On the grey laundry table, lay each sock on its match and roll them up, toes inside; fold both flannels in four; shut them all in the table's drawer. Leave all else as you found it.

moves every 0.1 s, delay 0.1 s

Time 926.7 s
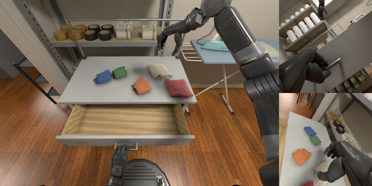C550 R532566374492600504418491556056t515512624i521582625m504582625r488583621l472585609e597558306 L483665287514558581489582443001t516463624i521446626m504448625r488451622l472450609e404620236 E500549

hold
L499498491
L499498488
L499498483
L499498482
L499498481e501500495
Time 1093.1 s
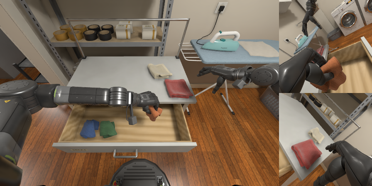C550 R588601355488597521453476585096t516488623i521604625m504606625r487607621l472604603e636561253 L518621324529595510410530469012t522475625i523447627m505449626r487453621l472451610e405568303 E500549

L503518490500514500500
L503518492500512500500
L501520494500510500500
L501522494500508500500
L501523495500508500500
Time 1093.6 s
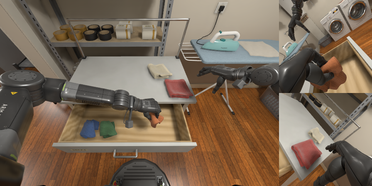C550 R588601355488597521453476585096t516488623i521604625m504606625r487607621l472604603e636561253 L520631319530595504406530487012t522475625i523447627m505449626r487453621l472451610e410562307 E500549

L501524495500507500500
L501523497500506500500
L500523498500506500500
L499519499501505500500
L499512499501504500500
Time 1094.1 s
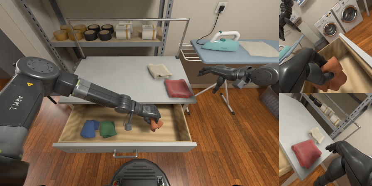C550 R588601355488597521453476585096t516488623i521604625m504606625r487607621l472604603e636561253 L521642318530595501405530497012t522475625i523447627m505449626r487453621l472451610e422555312 E500549

hold
hold
L499499498500500500500
hold
L499499499
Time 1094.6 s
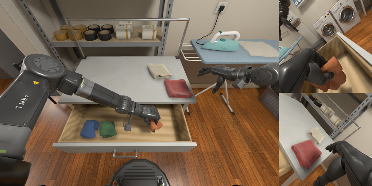C550 R588601355488597521453476585096t516488623i521604625m504606625r487607621l472604603e636561253 L521644318530595500405530500012t522475625i523447627m505449626r487453621l472451610e426554314 E500549

hold
hold
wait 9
L498503499
L496507499
L494510499
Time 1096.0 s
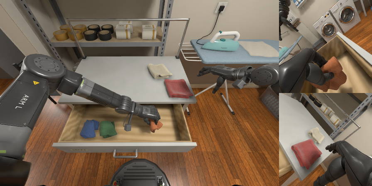C550 R588601355488597521453476585096t516488623i521604625m504606625r487607621l472604603e636561253 L521645318530595500405530499012t522475625i523447627m505449626r487453621l472451610e426554314 E500549

L493511499
L492512499
L490512499
L489511499
L487512499
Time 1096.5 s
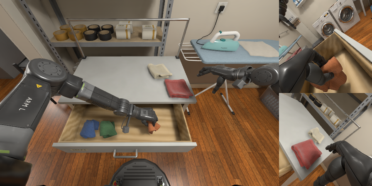C550 R588601355488597521453476585096t516488623i521604625m504606625r487607621l472604603e636561253 L518650318530595500405530499012t522475625i523447627m505449626r487453621l472451610e425557313 E500549

L486511499
L485511499
L483511499
L482511499e490507496
L480510500e485509494
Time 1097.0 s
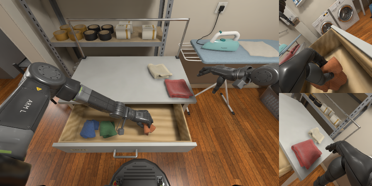C550 R588601355488597521453476585096t516488623i521604625m504606625r487607621l472604603e636561253 L511656318530595500405530500012t522475625i523447627m505449626r487453621l472451610e423560312 E500549

L480510500e485509494
L480510500e487508494
L481511499
L481510499
L481511499e489507495
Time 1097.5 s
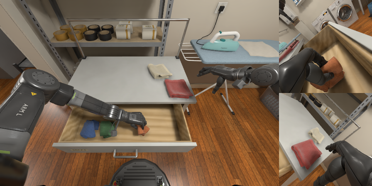C550 R588601355488597521453476585096t516488623i521604625m504606625r487607621l472604603e636561253 L502662318530595501405530499012t522475625i523447627m505449626r487453621l472451610e416564309 E500549

L481510499e487509493
L481510500e486510492
L481508500e487508492
L482510499e489508493
L483508500e489507493
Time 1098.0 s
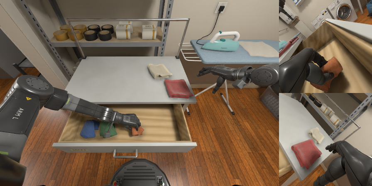C550 R588601355488597521453476585096t516488623i521604625m504606625r487607621l472604603e636561253 L493667318530595500405530499012t522475625i523447627m505449626r487453621l472451610e410568306 E500549

L484508499e489507492
L483507500e489506492
L484506499
L485506499
L487505499
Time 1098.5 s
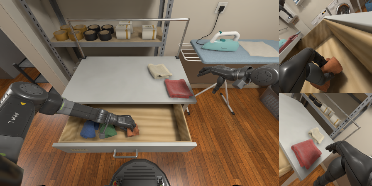C550 R588601355488597521453476585096t516488623i521604625m504606625r487607621l472604603e636561253 L486671318530595500405530499012t522475625i523447627m505449626r487453621l472451610e405571302 E500549

L488505500e493505494
L489504500e492505494
hold
hold
hold
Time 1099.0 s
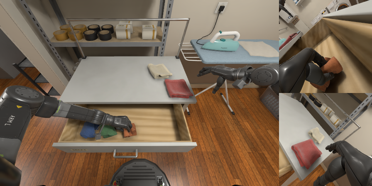C550 R588601355488597521453476585096t516488623i521604625m504606625r487607621l472604603e636561253 L481673317530595500405530500012t522475625i523447626m505449626r487453621l472451610e402573300 E500549

L499500499
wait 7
L499499500
L499498500
hold
hold
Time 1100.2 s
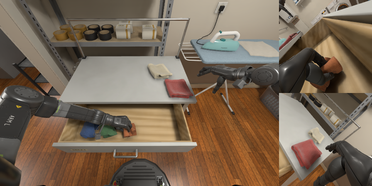C550 R588601355488597521453476585096t516488623i521604625m504606625r487607621l472604603e636561253 L481673317530595500405530499012t522475625i523447626m505449626r487453621l472451610e402572300 E500549

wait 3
L499499499500500501500t495480495i497509497m500501499r500497501l499496501
L498500499500500502500t494496499i499492501m499488501r499485502l497483503
L498500499500500503500t493512499i500474500m499471500r498470502l498472502
L498501500500500503500t495518499i499472499m500470499r500471500l501473499
L498500500t497518498i498476496m500479498r502482499l502483498
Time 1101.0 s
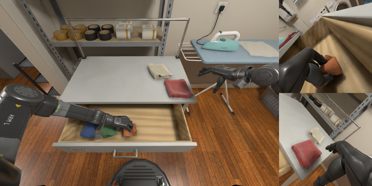C550 R588601355488597521453476585096t516488623i521604625m504606625r487607621l472604603e636561253 L480673317528596500404528499036t516480625i522431628m504429627r486431623l469428612e402572300 E500549

L497500500500500502500t499509499i499488497m500491499r502490499l502490498
L498500499500500502500t500502500i500496499r501493499l502493498
L499500499500500503500
L500500499i500501500
L501499500500500502500i500501500
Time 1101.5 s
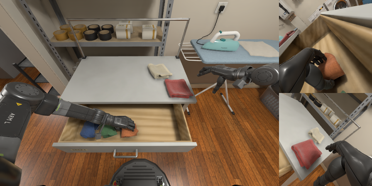C550 R588601355488597521453476585096t516488623i521604625m504606625r487607621l472604603e636561253 L479674317524597500403524499063t515492624i521414625m504414625r488414622l473412609e403570301 E500549

L501499500500500502500
L501499500500500502500
L500500499500500502500
L500500499500500502500
L500499499500500503500
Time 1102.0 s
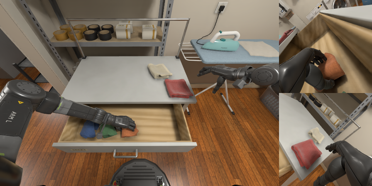C550 R588601355488597521453476585096t516488623i521604625m504606625r487607621l472604603e636561253 L480674317520598500402520499062t515492624i521415625m504414625r488414622l473412609e405569303 E500549

hold
L501499499500500502500
L500499500500500502500
L501499500501500503500
L501498500
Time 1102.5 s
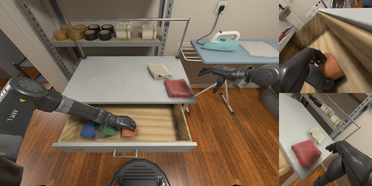C550 R588601355488597521453476585096t516488623i521604625m504606625r487607621l472604603e636561253 L480674317516599500401516499062t515492624i521415625m504414625r488414622l473412609e406567304 E500549

L501494499
L501489499
L500484499
L501481499
L501479499500500499500
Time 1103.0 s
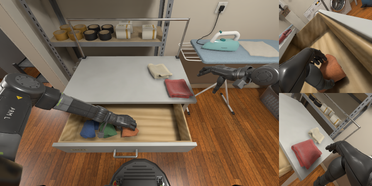C550 R588601355488597521453476585096t516488623i521604625m504606625r487607621l472604603e636561253 L481669317515599501401515499062t515492624i521415625m504414625r488414622l473412609e406564305 E500549

L501478499499500498500
L501476499500500497500
L502474500500500497500
L503473499500500497500
L503474500500499497500
